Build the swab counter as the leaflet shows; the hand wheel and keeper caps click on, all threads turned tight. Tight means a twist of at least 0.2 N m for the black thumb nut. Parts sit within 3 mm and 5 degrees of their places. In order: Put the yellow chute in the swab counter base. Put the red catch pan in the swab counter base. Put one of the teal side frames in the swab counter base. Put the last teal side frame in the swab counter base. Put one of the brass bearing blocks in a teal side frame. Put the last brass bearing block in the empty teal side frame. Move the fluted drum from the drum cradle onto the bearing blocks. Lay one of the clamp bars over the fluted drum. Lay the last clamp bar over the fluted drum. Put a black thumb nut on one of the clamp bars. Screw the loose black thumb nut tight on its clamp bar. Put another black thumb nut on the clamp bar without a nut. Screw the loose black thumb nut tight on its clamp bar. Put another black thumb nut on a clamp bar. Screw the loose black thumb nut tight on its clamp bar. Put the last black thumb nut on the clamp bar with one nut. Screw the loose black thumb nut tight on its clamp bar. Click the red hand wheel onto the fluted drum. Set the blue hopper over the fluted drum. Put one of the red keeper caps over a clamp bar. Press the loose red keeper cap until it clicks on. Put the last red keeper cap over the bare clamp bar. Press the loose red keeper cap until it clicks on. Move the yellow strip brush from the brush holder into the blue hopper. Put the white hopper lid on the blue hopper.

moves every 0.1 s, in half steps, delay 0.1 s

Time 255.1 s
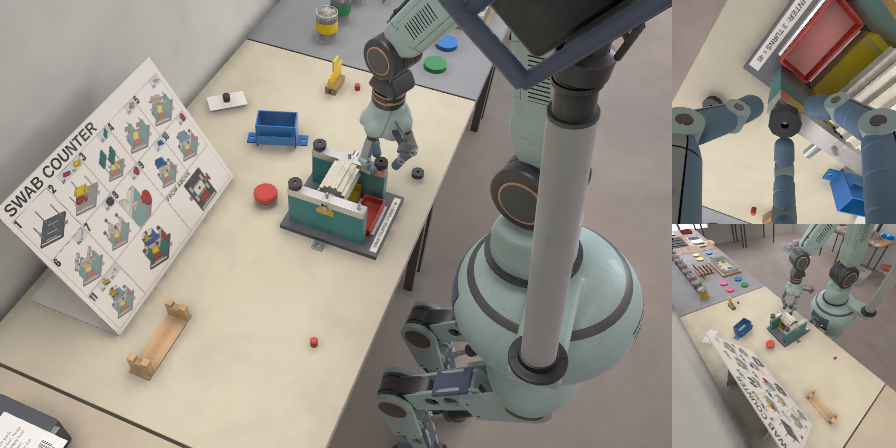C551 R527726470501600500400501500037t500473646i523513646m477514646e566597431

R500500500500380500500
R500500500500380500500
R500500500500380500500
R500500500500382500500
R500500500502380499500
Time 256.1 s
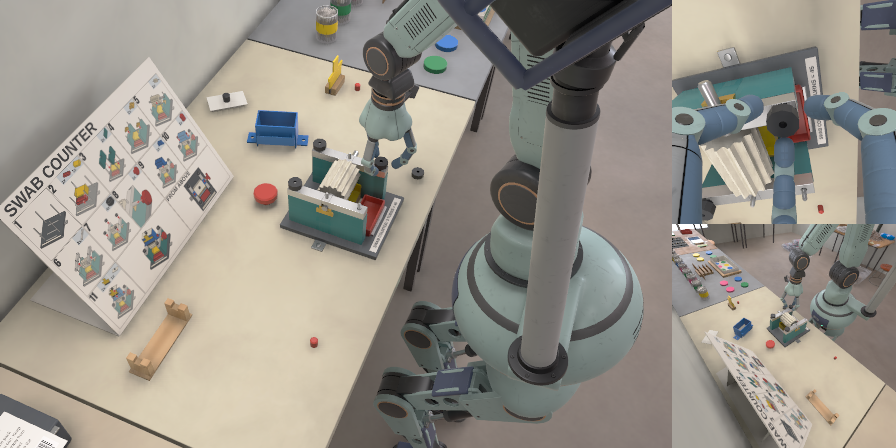C551 R527726470501600500550500413037t500473646i523513646m477514646e566597431

R500500500500496500500
hold
hold
Rt500505500i496497500m504497500
R500502500499502503500t500511500i491494500m509494500
Rt500511500i490494500m509494500
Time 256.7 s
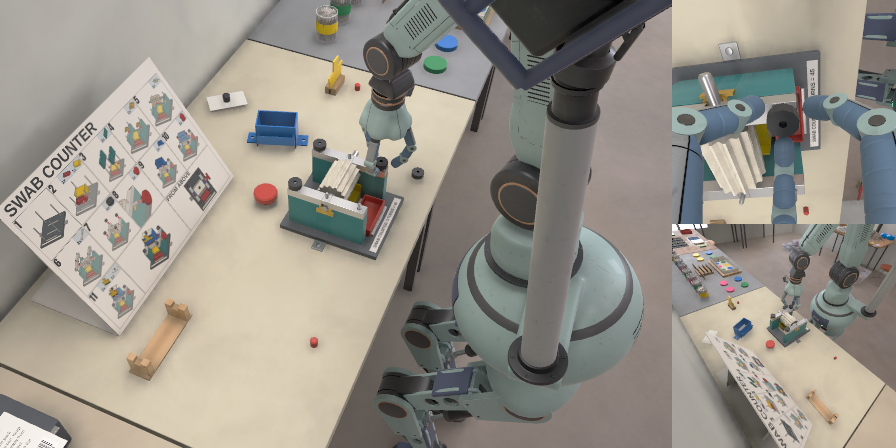C551 R527726470500600500551500414029t500478646i520511646m480511646e566597431

R501500502500510500500t500503500i498499500m502499500
R500500500500550500500t500506496i492495495m508496495
R500500500500594500500t500515491i480488487m520488487
R500500500500614500500t500517491i478488486m521486486
R500498500500618500500t500517491i478488486m521485486
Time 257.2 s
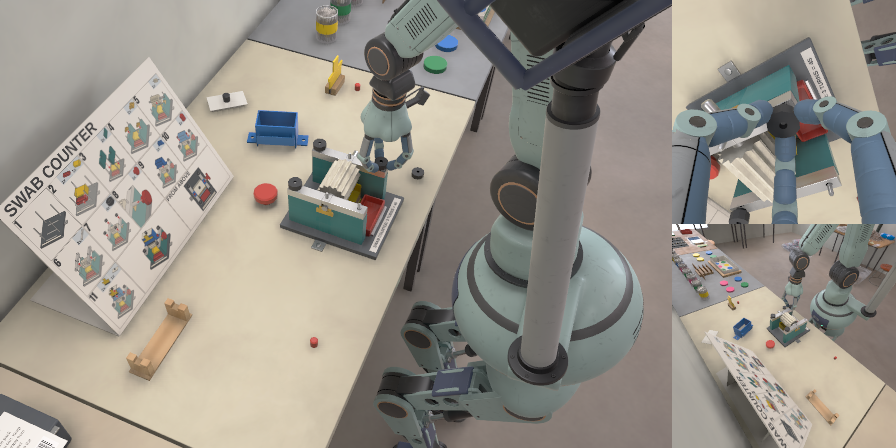C551 R527727470500600500494500400020t500482645i515509645m485510645e566597431

R501498502500616500500t500519489i476486483m523484483
R501498502500618500500t500522488i474485481m525482481
R500498500500620500500
R500498500498620501500t500521488i474484481
R501498502498618501500
